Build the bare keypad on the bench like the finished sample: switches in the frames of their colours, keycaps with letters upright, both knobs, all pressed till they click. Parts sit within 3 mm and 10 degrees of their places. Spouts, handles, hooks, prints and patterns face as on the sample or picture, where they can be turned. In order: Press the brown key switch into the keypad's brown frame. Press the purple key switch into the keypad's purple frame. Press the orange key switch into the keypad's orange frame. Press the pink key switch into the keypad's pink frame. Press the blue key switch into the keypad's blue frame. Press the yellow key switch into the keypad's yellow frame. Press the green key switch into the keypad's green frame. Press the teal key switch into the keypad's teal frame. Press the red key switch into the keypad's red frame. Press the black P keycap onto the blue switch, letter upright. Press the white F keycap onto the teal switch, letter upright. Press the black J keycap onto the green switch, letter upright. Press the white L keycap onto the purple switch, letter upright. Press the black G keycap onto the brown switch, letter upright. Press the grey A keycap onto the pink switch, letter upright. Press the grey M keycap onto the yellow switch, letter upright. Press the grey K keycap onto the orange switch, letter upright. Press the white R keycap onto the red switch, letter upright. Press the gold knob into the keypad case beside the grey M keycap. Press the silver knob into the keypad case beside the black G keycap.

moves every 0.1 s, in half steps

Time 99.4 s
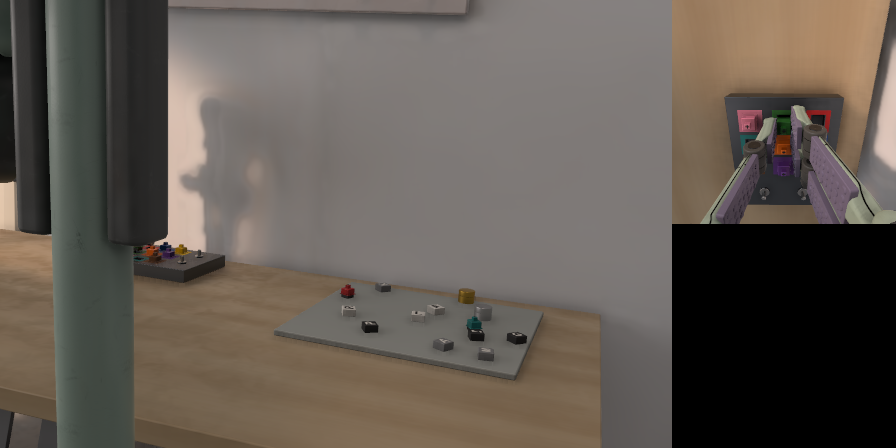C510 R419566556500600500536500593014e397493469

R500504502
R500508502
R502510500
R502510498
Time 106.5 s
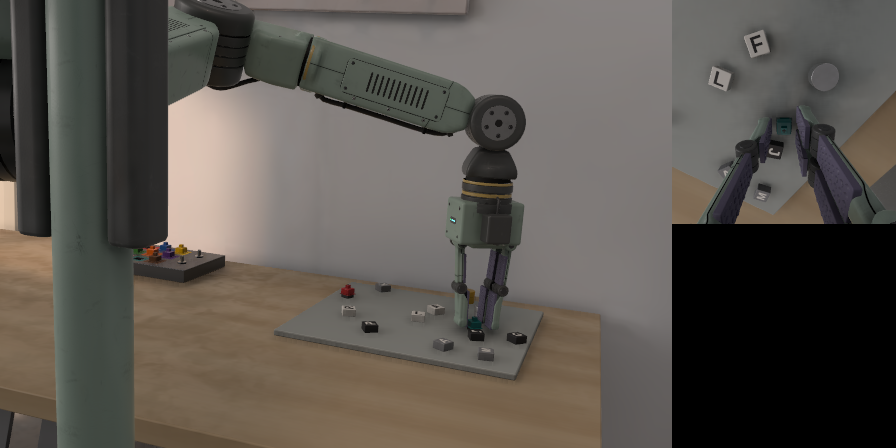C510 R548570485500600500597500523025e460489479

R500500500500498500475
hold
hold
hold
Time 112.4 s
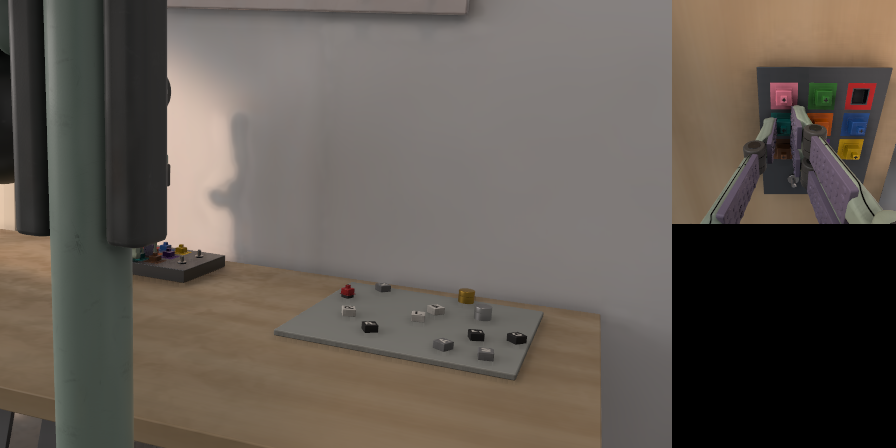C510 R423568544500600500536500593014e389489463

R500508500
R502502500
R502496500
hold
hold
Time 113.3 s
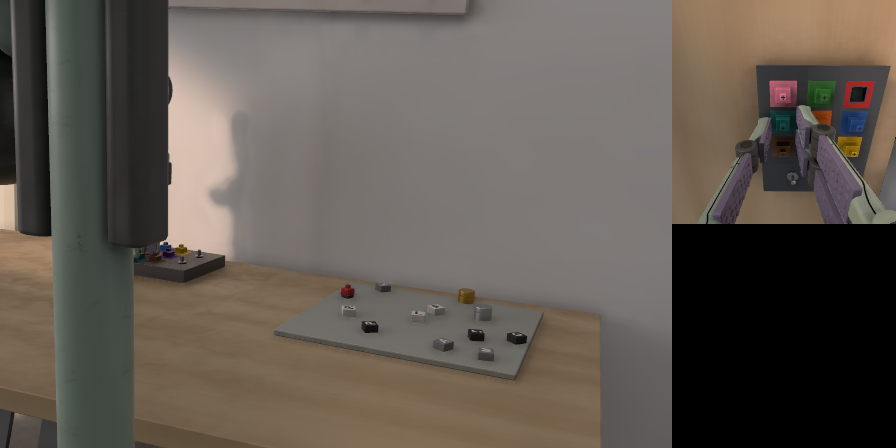C510 R423567544500600500536500593025e389488463

hold
hold
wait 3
R500486500
R502472498
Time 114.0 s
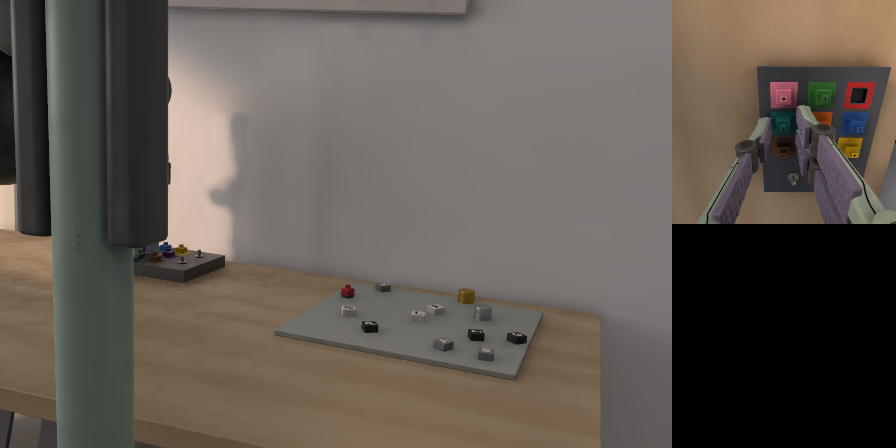C510 R423566544500600500536500593025e389488462

R513464496
R527468491500504500500
R557480483500508500500
R582492474500510500500
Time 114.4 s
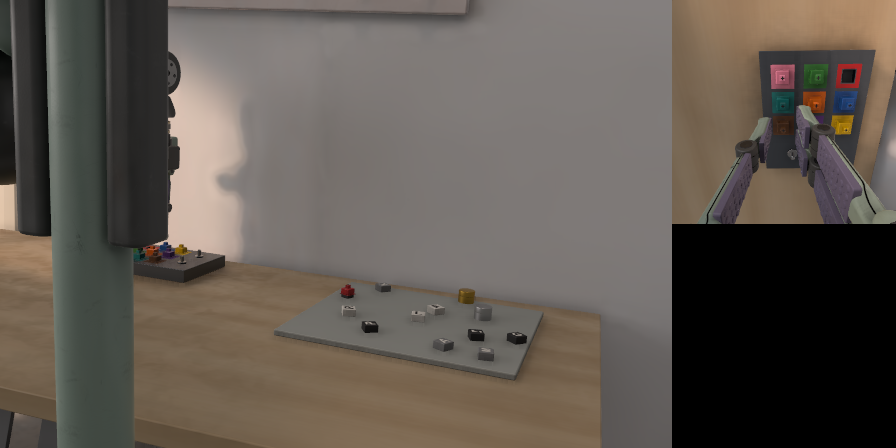C510 R429560542500600500538500593025e390484462

R609500465500514500500
R620502463500516500500
R626500459500516498500e537498525
R624500459498516500500
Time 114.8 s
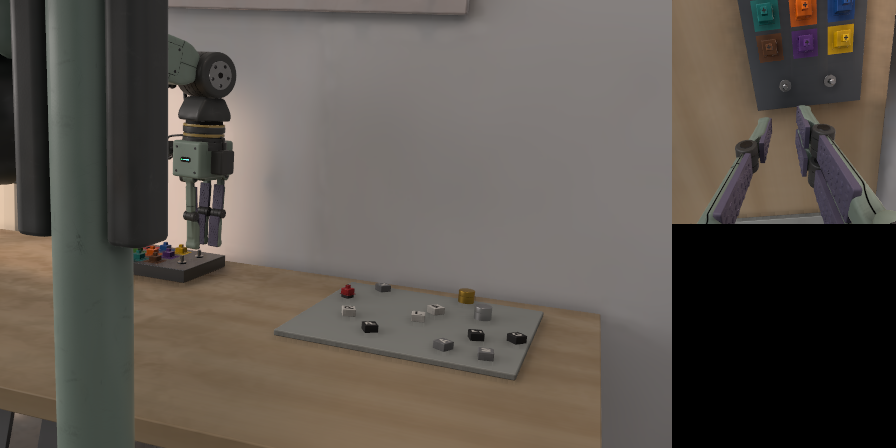C510 R452560535500600501547500588025e397482466

R624500459498516500500
R628500460500516500500
R626500459500516498500
R622500459500516498500
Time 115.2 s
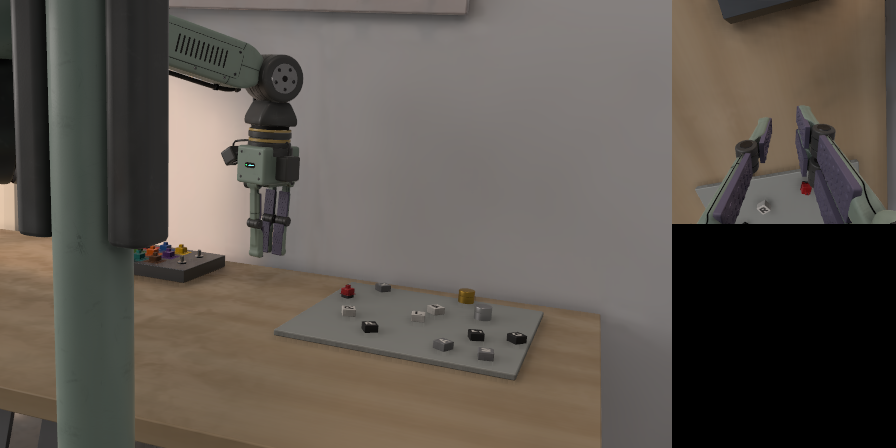C510 R478560527499600500557500582025e408481472

R624502459500516498500
R613506464500514500500
R595514469498512500500
R569524478500510500500
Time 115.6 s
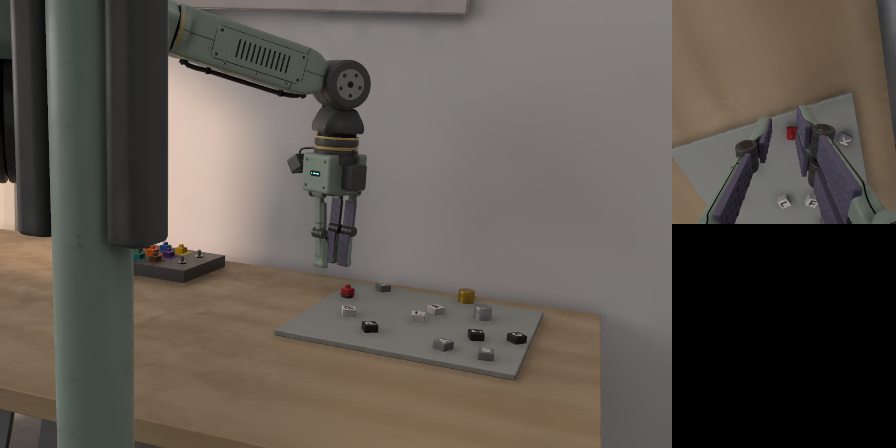C510 R502561519500600500565500576025e424482477

R540524487
R519520492500502498500
R506512499
hold
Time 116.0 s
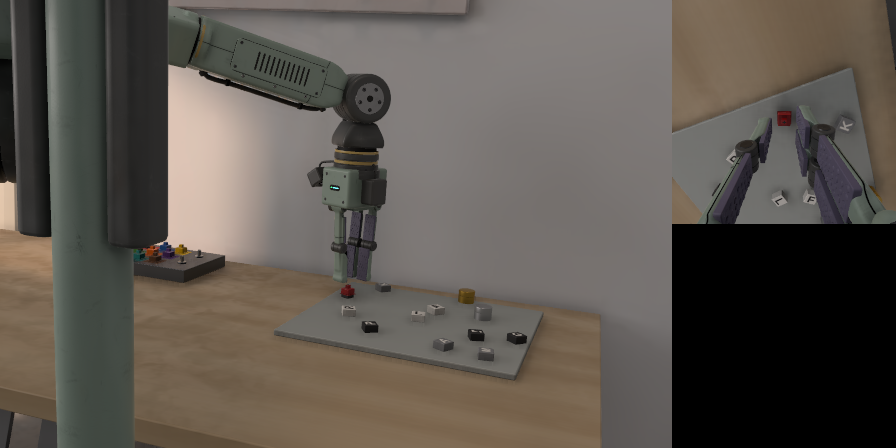C510 R507565517500600500567500574025e428484479

R500500500
hold
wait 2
R500504500
R500510500
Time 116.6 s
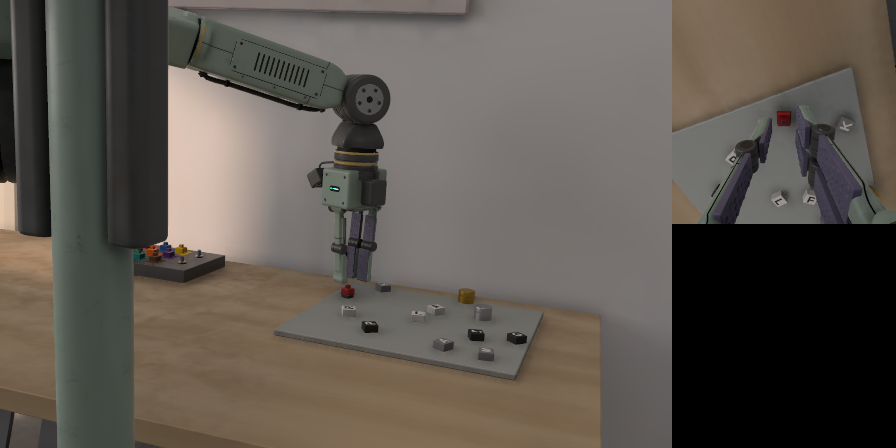C510 R507566517500600500567500574025e427485479

R500516500
R500520500
R500516500
R500512500
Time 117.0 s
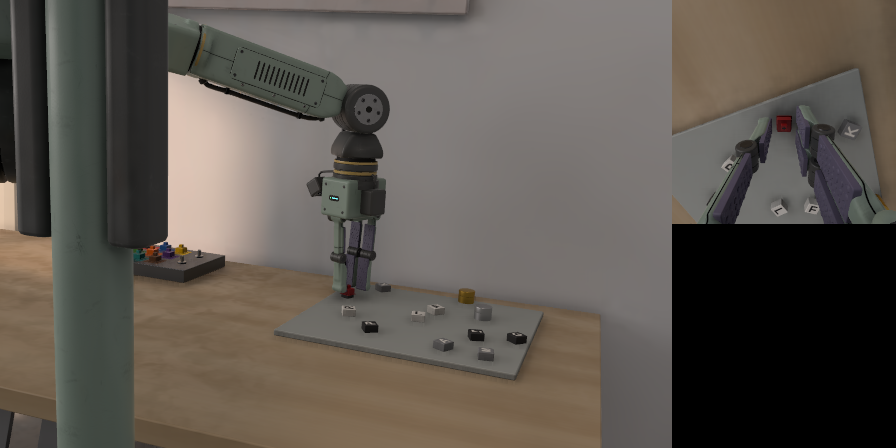C510 R507569517500600500567500574025e428486479

hold
hold
hold
R500500500500500500475
hold
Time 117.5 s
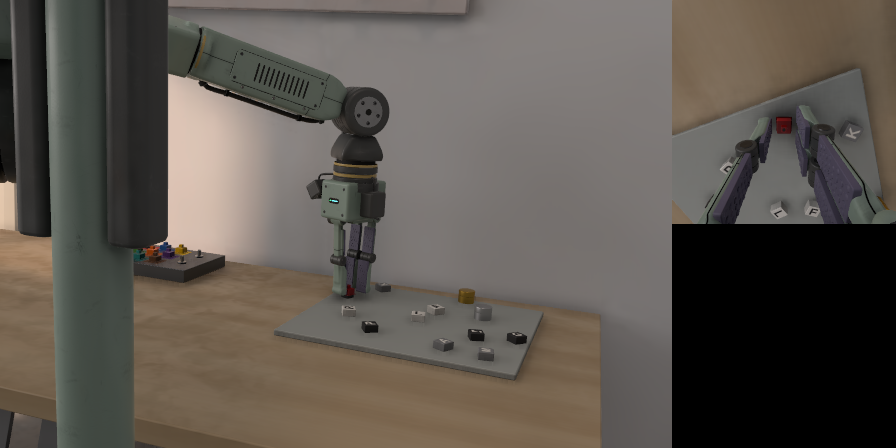C510 R507570517500600500567500574025e428487479

hold
hold
hold
hold
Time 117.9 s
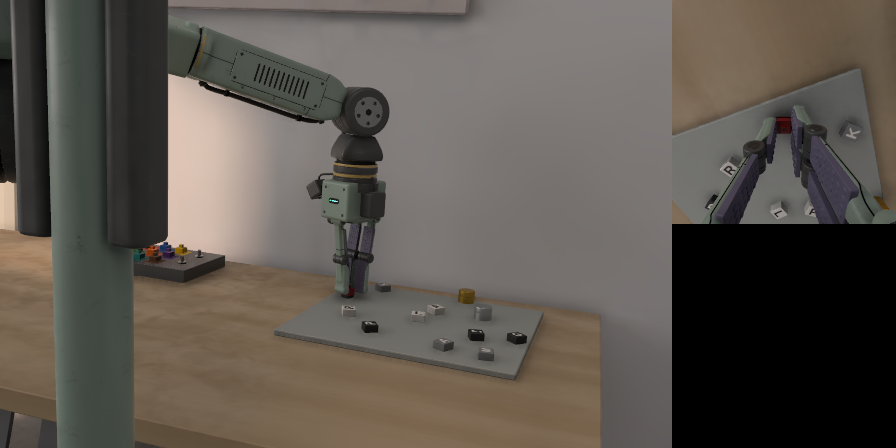C510 R507570517500600500567500574014e428487479

hold
hold
R500486500
R498470502
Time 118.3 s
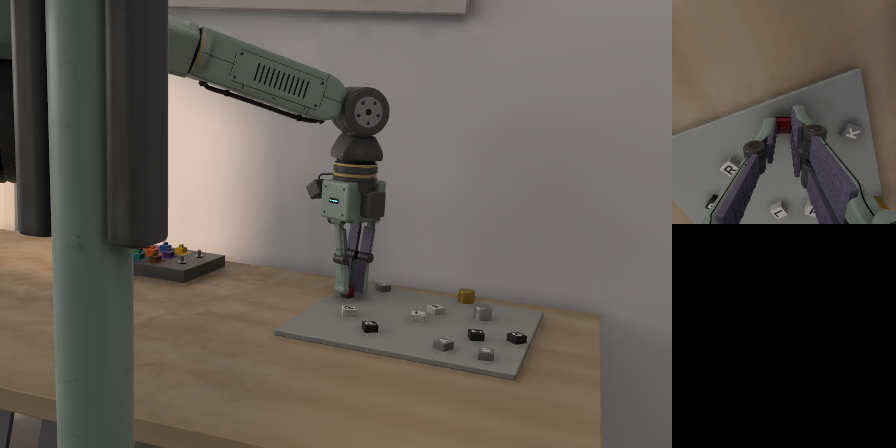C510 R507569517500600500567500574014e428486479

R489454507500498500500
R474450513500496500500
R450464528500494500500
R428484541500490500500
